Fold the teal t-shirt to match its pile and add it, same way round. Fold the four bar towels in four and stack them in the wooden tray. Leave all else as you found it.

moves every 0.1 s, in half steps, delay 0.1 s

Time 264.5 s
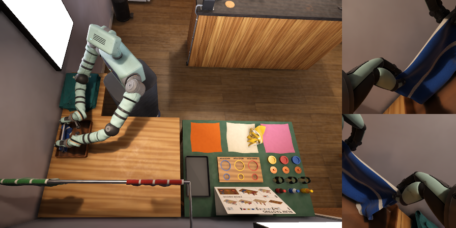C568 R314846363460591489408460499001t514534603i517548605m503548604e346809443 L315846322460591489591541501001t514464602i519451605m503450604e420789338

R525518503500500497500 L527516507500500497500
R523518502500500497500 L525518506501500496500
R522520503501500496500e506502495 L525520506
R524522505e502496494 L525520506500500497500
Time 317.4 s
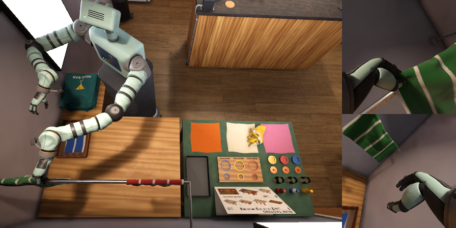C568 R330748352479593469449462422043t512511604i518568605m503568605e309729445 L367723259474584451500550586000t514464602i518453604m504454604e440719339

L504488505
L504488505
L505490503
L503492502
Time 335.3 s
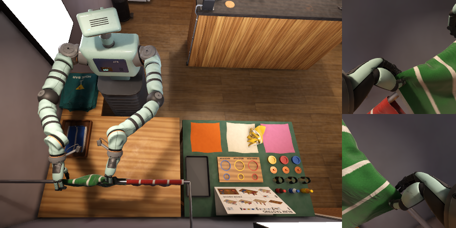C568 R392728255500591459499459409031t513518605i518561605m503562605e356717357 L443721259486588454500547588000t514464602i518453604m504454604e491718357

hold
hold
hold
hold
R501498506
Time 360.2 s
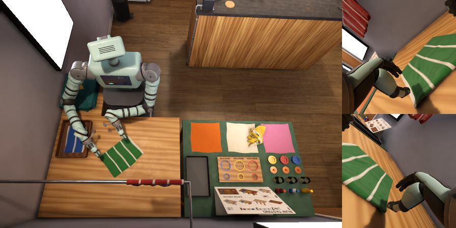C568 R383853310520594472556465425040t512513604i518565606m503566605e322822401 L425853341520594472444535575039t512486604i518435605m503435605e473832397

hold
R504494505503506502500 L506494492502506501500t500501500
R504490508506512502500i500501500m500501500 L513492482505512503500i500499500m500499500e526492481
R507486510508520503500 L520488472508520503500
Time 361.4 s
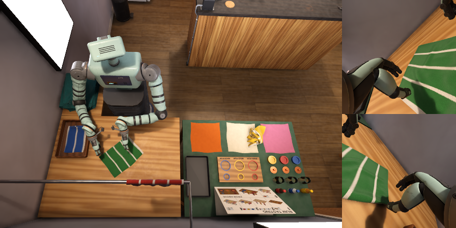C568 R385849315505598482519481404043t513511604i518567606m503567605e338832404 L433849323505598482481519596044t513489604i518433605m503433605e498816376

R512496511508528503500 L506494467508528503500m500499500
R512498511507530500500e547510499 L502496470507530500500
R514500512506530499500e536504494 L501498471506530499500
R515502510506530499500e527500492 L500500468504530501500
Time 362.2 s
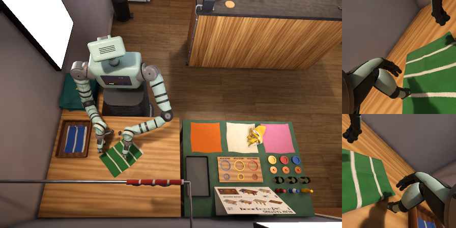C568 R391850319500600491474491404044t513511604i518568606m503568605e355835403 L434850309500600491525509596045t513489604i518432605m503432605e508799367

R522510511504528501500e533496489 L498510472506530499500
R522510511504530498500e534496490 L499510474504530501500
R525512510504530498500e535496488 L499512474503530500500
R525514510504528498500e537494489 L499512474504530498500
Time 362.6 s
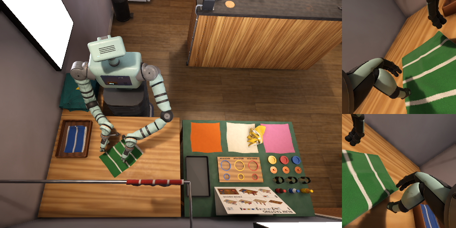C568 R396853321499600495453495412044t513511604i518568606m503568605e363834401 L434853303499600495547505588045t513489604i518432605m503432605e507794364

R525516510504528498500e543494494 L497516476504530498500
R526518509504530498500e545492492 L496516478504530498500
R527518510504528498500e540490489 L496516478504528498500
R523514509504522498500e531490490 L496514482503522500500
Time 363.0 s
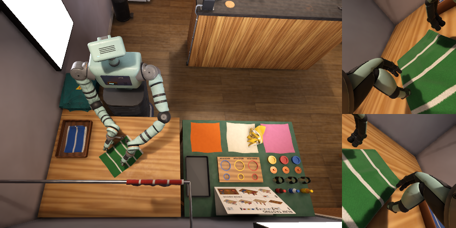C568 R402858323499600498434498425044t513511604i518568606m503568605e372833399 L433857297500600498566501575045t513489604i518432605m503432605e503790361

R515510506503516500500e523492492 L496508488501516498500
R507504505501510498500e510494493 L498502496501510498500
Re503498495
R499496502500500500500
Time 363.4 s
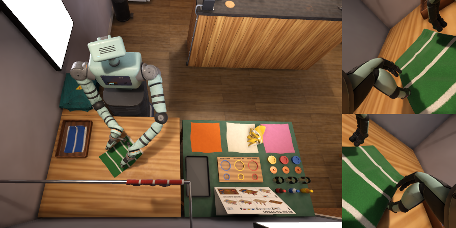C568 R405860324500600500426500432044t513511604i518568606m503568605e377832398 L433860294500600500573500568045t513489604i518432605m503432605e498791360

hold
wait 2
R496498502 L498498503
hold
L498496503
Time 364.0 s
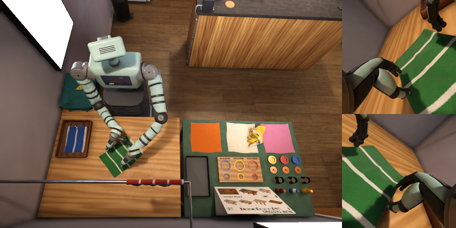C568 R405860324500600500427500432044t513511604i518568606m503568605e377832398 L433860294500600500573500568045t513489604i518432605m503432605e498791360

L498496503
hold
R499498502
R499500502 L499500502
R499504502 L500504503
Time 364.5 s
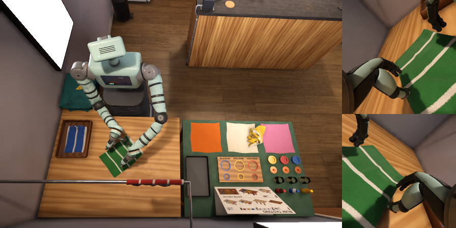C568 R405860324500600500427500432044t513511604i518568606m503568605e376832398 L433860294500600500573500568045t513489604i518432605m503432605e497791360

R500512503e485496490 L500510503
R502518501e480496486 L500518503
R500520500e483496486 L499520502
R500520500e486496488 L499522502
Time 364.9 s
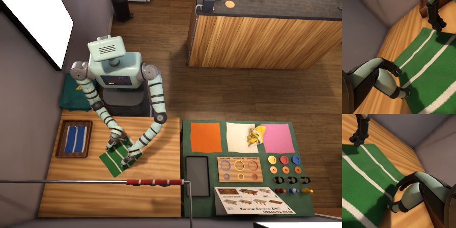C568 R405863324500600500427500432044t513511604i518568606m503568605e374831397 L433863294500600500573500568045t513489604i518432605m503432605e496793360

R500520500500498500500e486496488 L502522501
R502522501e488496486 L502522501
R502518501e491496489 L500518503
R502512501e496496492 L500512503
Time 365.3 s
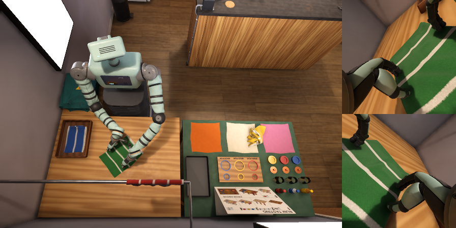C568 R406869324500600500427500432044t513511604i518568606m503568605e371831394 L433869294500600500573500568045t513489604i518432605m503432605e494796361

R502506501 L500506503
R499502502
hold
Rt500499500
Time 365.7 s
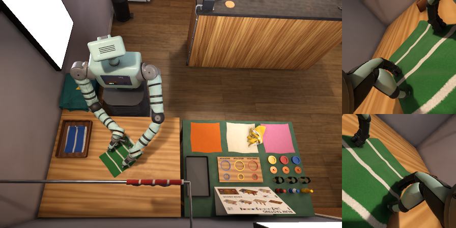C568 R406870324500600500427499432044t513511604i518568606m503568605e371831394 L433870294500600499573501568045t512489604i518432605m503432605e493797362

Lt500501501i500499501
Rt500503500i500498500m500499500 Lt500497500i500502500
Rt500510499i500494499m500497499 Lt501491500i500506500m500503500
Rt501516498i500490499m500495499 Lt501485498i499510499m500505500
Rt501516497i500489498m500494499 Lt501483497i499511498m500506499
Rt501513498i500491499m500494500 Lt501485497i500511498m500507499
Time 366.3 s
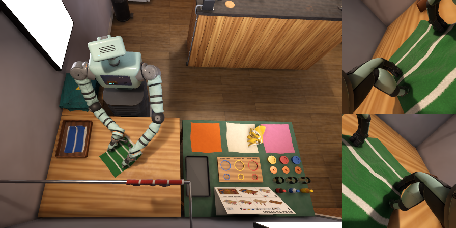C568 R406870323500600500427500432029t513522603i518561605m503564604e371831394 L433870294500600500573500568031t513480604i517438605m503435605e493797362

Rt500505499m500495500 Lt500494499i500506499
Rt500500501i500498500 Lt500499500i500502500
Rt499496501i500501500m500499500 Lt500504501i500499501m500500501
Rt499492502i500504501m500502501 Lt499508502i500496501m500498501
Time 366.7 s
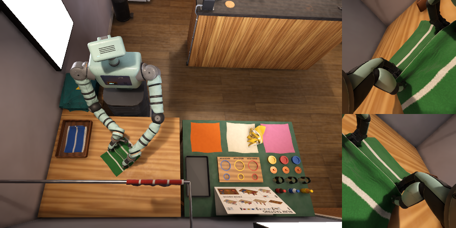C568 R406871323500600500427500432016t514529602i518556604m503559604e370831394 L433870294500600500573500568016t514471602i517445604m503441604e493797362

Rt499490502i500505501 Lt499511502i500494501m500498501
Rt499490501i500505501m500502501 Lt499510502
Rt499492501i500505501m500502501 Lt500509501i501494501m500498501
Rt500496501i500501501m500500501 Lt500504501i500498501m500501501
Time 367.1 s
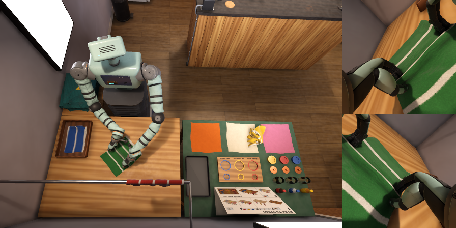C568 R406870324500600500427500432028t513520604i518560605m503560605e371831394 L433870294500600500573500568026t513479604i517441604m503440604e493797362

Rt500504500i500499500 Lt500496500i500501501m500500501
Rt501511498i500495499m500498499 Lt501489498i500505499m500502500
Rt501517496i500491498m500496498 Lt501483496i500509498m500504499
Rm500495498 Lm500504499
Rt501510497i499493498 Lt501491498i500506499m500504500
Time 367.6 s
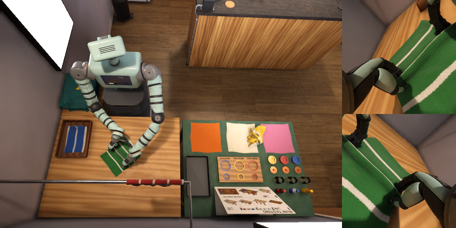C568 R406871323500600500427500432017t513527603i518556604m503558604e371831394 L433870294500600500573500568016t513471603i518444604m503442604e493797362

Rt501506498i499495499m500497500 Lt501494498i500505499m500503500
Rt500504499i500496499m500497500 Li500505499m500503500
Rt500503499i500497499 Lt500496499
Rt500504499i500496499m500497500 Lt500496499i500505499m500502500
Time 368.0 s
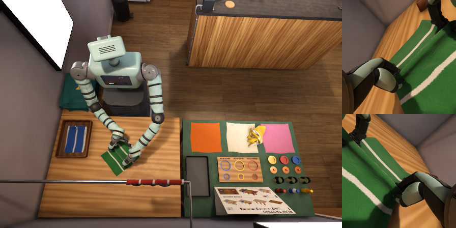C568 R406871323500600500427500432003t514536600i517550603m503553603e370831394 L433870294500600500573500568003t514464601i518449603m503447603e493797362

Rt500504499 Lm500502500
Ri500496499m500498500 Lt500495499i499506499m500503500
Rt500505499i500495499m500497500
Lt501494498i499506498m500503499
Rt500506498i500494498 Lt501493498i500507498m500503499
Rt500507498i500493498m500497499
hold
Lm500504499
Rm501496499 Lt501493497i500508497
Rt500508497i499492498
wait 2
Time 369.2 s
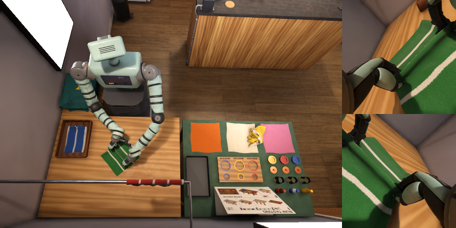C568 R406871324500600500427500432001t514536602i518549604m504550604e371831394 L433870294500600500573500568002t514463602i518450604m503449604e493797362

Ri500492497m500496499
hold
hold
Rt500509496
Ri499492497
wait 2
R499488502 L500492503
R499474502 L500478503
R499460502 L500460503
R500448503m500496498e505494493 L499446504
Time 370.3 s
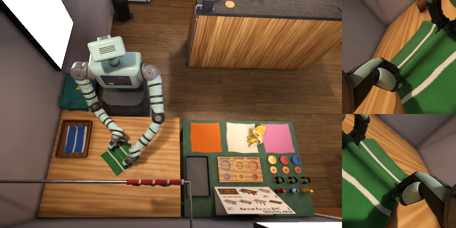C568 R406868323500600500427500431001t514536602i517549605m504550605e371831394 L433868294500600500573500568002t514464602i518450604m503449604e494796361

R500444503e499492487 L499440504t500492497
R499442502498500499500e504492488 L500440503498498499500e520462489
R501440498497498498500e500492486 L502440501497496498500e518460488
R503440495495496497500e501490481 L506438499496496495500
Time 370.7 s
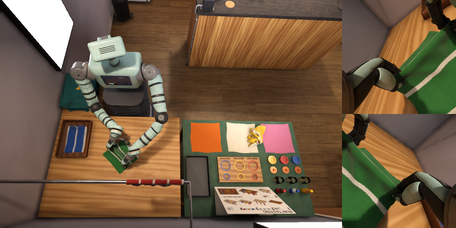C568 R406857323501600499427500431001t514536602i517549605m503550604e372830393 L433857294500600499573500569002t514464602i518450604m503449604e499789359

R506442495496498495500e504488481 L511440498496498495500i499508498
R509446494496498495500e504486481 L513446499495498497500
R511456498495496497500e504488483 L516456502495496497500
R516466502495494497500e502490487 L520466502498496496500t501491497m501503499
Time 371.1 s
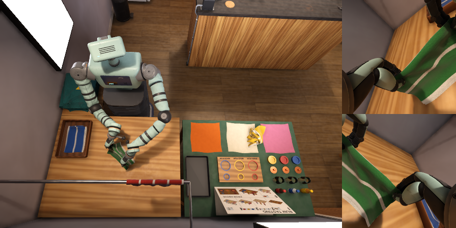C568 R407844322504600496429500430001t514536602i517549605m503549604e373828389 L436844293504600496571500570002t514464602i518450605m503449604e504780358

R522472503495494497500e502490484 L528472505498494496500
R528474505498496496500e504488481 L532476510498494496500m500504499
R536476508498494496500e508486481 L542478513498494496500i499509497m500504499
R542480510498494496500e510484483 L548478515495494497500t501490496
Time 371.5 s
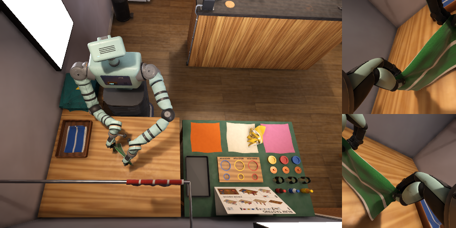C568 R412838322507600494432500427001t514536602i517549605m503549604e374826386 L442838294507600494568500573002t514464602i518450605m504450604e510776359

R546482511498494496500e514482480 L553482518495494497500
R549482510495494497500e515480479 L556484518498496496500
R551482511496494495500e515476476 L558484519498496496500m500504498
R551484511498494496500e512472472 L558484519498494496500
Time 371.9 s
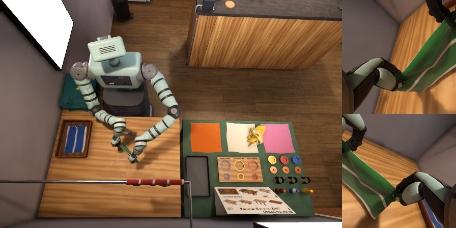C568 R423835324510599491435500424001t514536602i517549605m503549604e377822383 L454835297510599491565501576001t513464602i517450605m504450605e520772364

R551488511498494496500e512472472 L555488519498494496500
R550488513496494495500e513474475 L553490518498494496500
R547488514e513472475 L552490520498494496500
R544490514498496496500e515470476 L549490520498496496500
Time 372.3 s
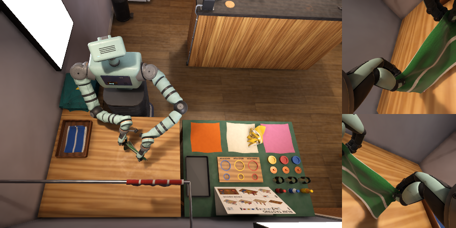C568 R435832326513599490438500421001t514536602i517549605m503549604e380817378 L467832301513599489562501579001t513464602i517450605m503450604e530769370

R544490514498496496500e517470480 L548490519
R543492516498496496500e519470479 L548492519500498497500
R544492517e521468481 L548492519500496497500
R544492517500498497500e523466482 L548492519500496497500
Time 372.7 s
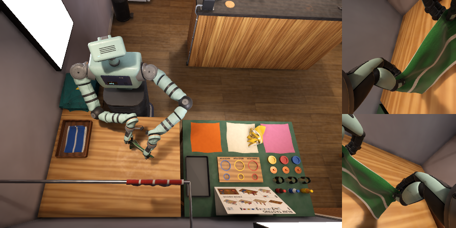C568 R445831328515598489441500420001t514536602i517549605m503549604e385811373 L478831305515598488560500580001t513464602i517450605m503450604e537766377

R545492520498498496500e524464483 L547492521498498496500
R544492521498498496500e525464486 L545494522498498496500
R544492521500496497500e528462488 L547492524
R544492521500496497500e530464492 L547492524500498497500
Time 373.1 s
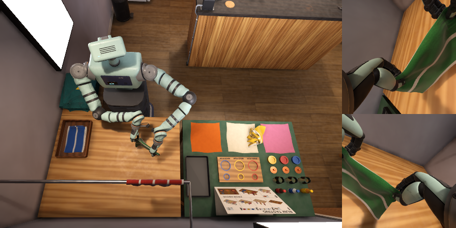C568 R456830332517598487442500419001t514536602i517549605m503549604e391803370 L489830309517598487558500581001t513464602i517450605m503450604e543763384

R545492522498498496500e534470500 L547496524500496497500
R545494522498498496500e535476505 L545496522498496499500
R536494518e530480506 L538496519498498499500
R524496515500498497500e519484504 L526496516500500497500
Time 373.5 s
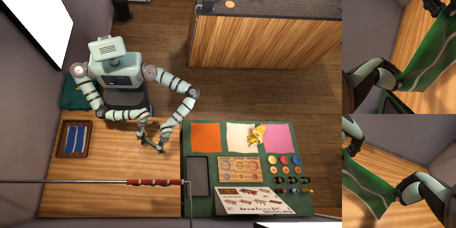C568 R467830336519597487443500418001t514536602i517549605m503549604e398797370 L500829313519597487556500583001t513464602i517450605m503450604e548760392

R510496510 L510496510
L500496503
hold
hold
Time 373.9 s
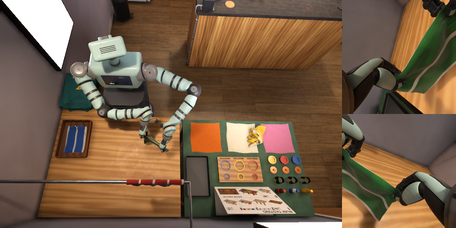C568 R470829338520597487444500417001t514536602i517549605m503549604e401795371 L504829315520597487556500583001t513464602i517450605m503450604e549759395

hold
hold
hold
hold
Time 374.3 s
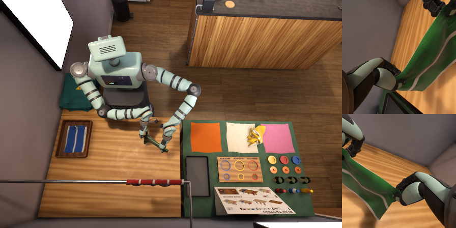C568 R470829338520597487444500417001t514536602i517549605m503549604e401795371 L504829315520597487556500583001t513464602i517450605m503450604e549759395

hold
hold
hold
hold
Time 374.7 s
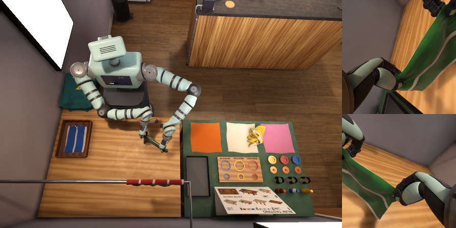C568 R470829338520597487444500417001t514536602i517549605m503549604e401795371 L504829315520597487556500583001t513464602i517450605m503450604e549759395

hold
B499500498
B497501486
B493502468
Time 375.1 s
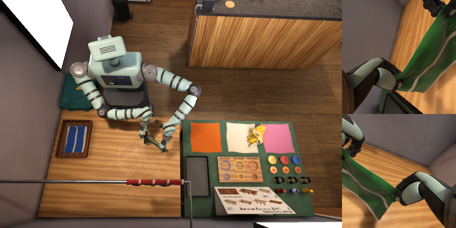C568 R470829338520597487444500417001t514536602i517549605m503549604e401795371 L504829315520597487556500583001t513464602i517450605m503450604e549759395

B489503453
B487504446
B487504447
B489502456
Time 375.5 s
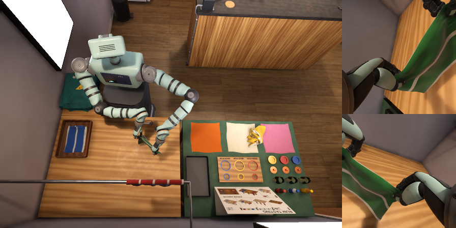C568 R456829337518597484432500427001t514536602i517549605m503549604e391795381 L486829309518597484568500573001t513464602i517450605m503450604e542758380

B493501472
B498501488
B500500491
B499500482
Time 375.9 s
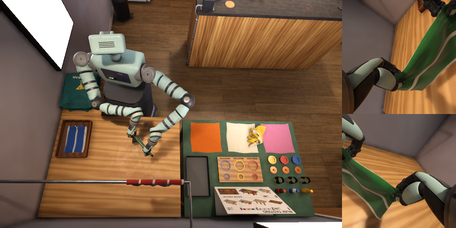C568 R449829338517597483427500432001t514536602i517549605m503549604e389795385 L477829308516597482573500568001t513464602i517450605m503450604e539759375

B499500470
R497494508 B498499458
B497499449
B497499440
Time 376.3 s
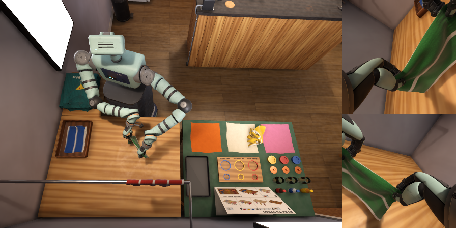C568 R440829336515597481421500438001t514536602i517549605m503549604e383795389 L465830304515597481579500562001t513464602i517450605m503450604e532759366

B497499433
B497499428
B497499425
B497499424
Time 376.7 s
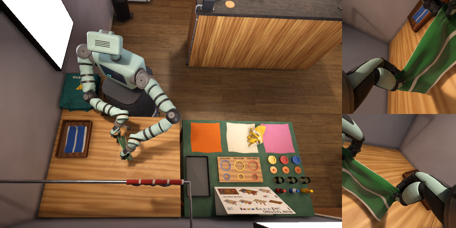C568 R417829337511597479411500455001t514536602i517549605m503549604e372795400 L435829301511597479590500545001t514464602i517450605m503450604e514759348

B496499424
B496499426
B497499430
B497499436
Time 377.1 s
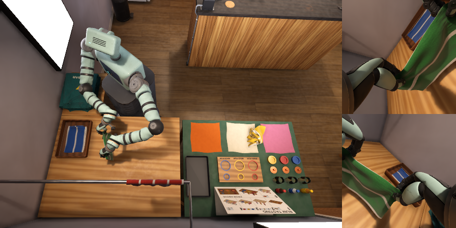C568 R392829343506597477403500477001t514536602i517549605m503549604e363795415 L401829304506597477597500523001t514464602i517450605m503450604e488759331

B497499443
B498499451
B499500461
B499500472
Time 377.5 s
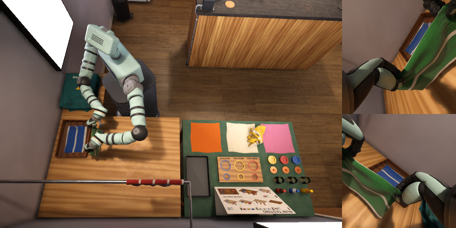C568 R372829353501597476400500496001t513536602i517549605m503549604e357795429 L373829312501597476600500503001t514464602i517450605m503450604e463759322

B499500484
hold
hold
hold
